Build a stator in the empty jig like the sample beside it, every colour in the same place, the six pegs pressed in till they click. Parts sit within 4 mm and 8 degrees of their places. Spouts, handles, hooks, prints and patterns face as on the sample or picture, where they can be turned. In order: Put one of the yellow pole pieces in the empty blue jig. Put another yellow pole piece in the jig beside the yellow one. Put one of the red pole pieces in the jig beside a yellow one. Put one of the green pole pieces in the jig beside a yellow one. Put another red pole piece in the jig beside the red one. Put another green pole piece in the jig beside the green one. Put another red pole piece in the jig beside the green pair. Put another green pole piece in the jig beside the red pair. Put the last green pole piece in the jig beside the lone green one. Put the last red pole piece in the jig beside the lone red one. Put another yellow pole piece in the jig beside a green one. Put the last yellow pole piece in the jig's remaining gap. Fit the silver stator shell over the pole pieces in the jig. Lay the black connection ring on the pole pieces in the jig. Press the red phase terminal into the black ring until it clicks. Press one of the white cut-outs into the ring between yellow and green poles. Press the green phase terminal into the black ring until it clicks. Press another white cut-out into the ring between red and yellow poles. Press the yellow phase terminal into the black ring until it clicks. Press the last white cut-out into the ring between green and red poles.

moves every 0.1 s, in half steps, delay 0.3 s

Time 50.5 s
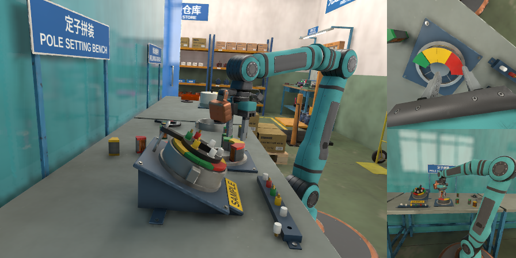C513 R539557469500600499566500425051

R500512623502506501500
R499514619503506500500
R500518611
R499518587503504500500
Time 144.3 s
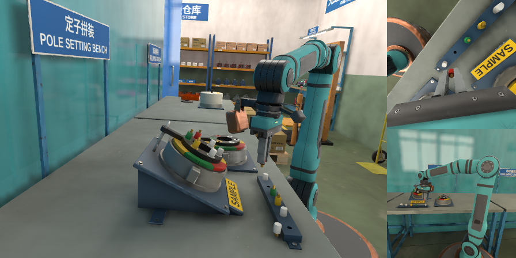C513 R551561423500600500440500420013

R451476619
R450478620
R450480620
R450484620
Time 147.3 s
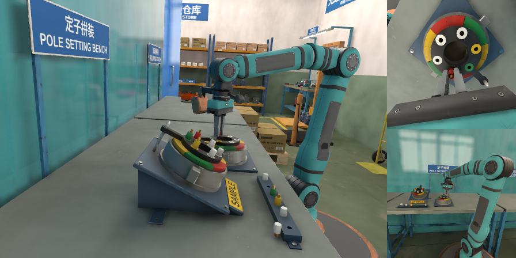C513 R526560480500600500440500420013

hold
hold
hold
hold
hold
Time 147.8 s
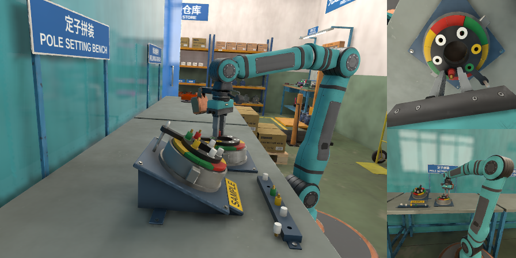C513 R526560480500600500440500420028

R500478500
R503458498
R508444487
R520448470500502500500
R536466438500506500500
R550488410500510500500
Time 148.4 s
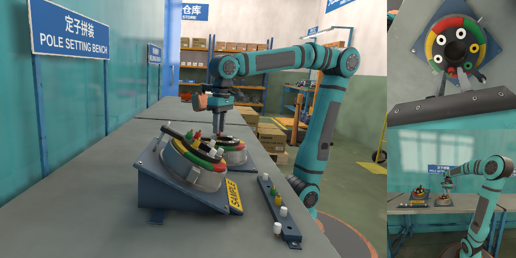C513 R526555480500600500440500420028

R561508388500514500500
R564520381499516498500
R565528381499516498500
R566534381499516498500
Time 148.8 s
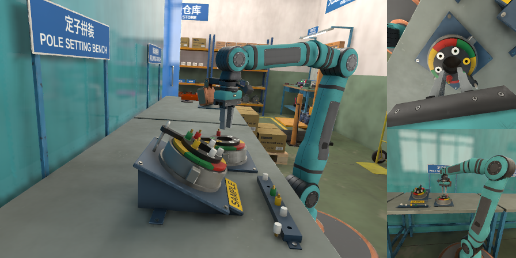C513 R533551466500600501436501423028

R565536381499516501500
R565538383499516501500
R563540385497516500500
R558540395499516499500
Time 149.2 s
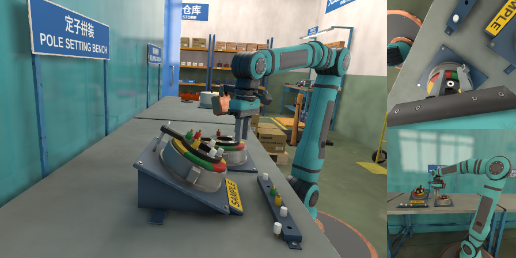C513 R543556448500600501430501429028

R547536418499512499500
R533530444498508499500
R519518471
hold
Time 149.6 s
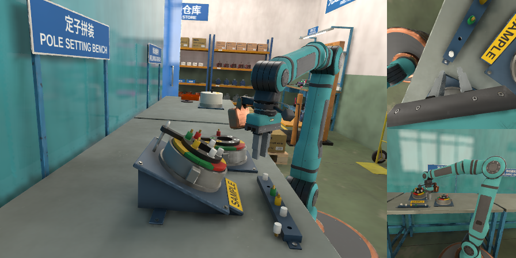C513 R554564427500600501423500436028

hold
hold
R502510501
R502524501
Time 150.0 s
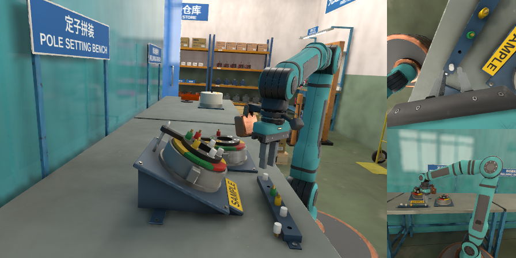C513 R556566423500600500422500438028

R502536504
R502538504
R503530502
R502520501
R503510500
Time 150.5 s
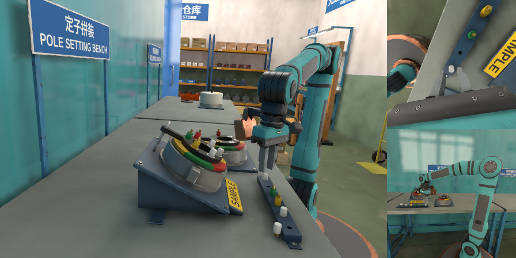C513 R556571423500600500422500438028

R502504501
hold
hold
R502498501500502500472
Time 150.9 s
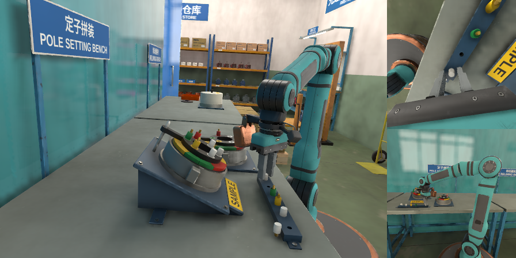C513 R556575423500600500422500438028

hold
hold
hold
hold
hold
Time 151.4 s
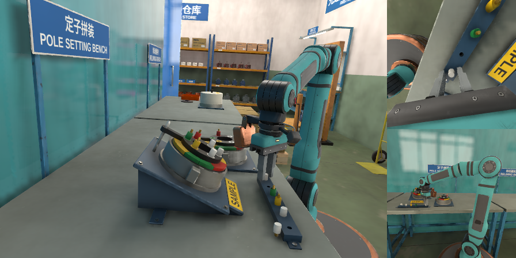C513 R556575423500600500421500438028

hold
hold
hold
hold
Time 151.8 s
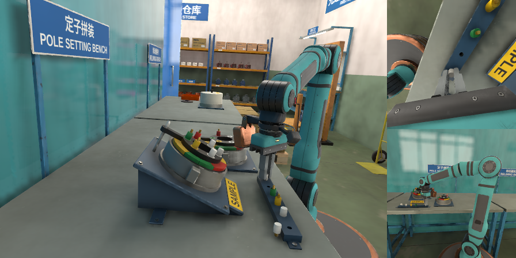C513 R556575423500600500421500438013

R503480502
R502462504
R496442522
R487434546
R476434573
R470440593
R466450605
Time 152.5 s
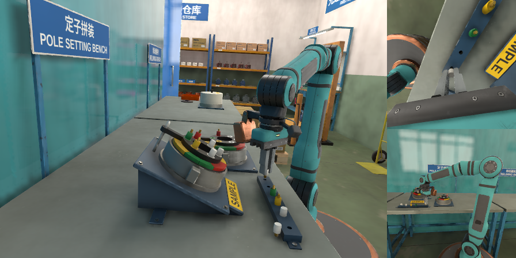C513 R555569425500600500421500438013

R463456611
R463462616
R461464617
R461468617
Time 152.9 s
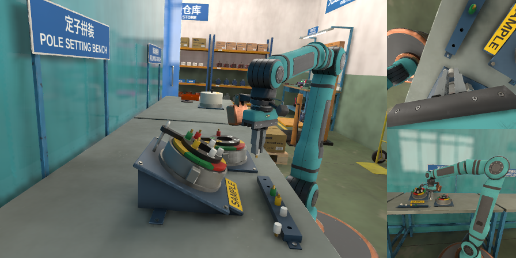C513 R550559441501600499421500438013

R463472616
R463480611503498502500
R466488601
R475502577
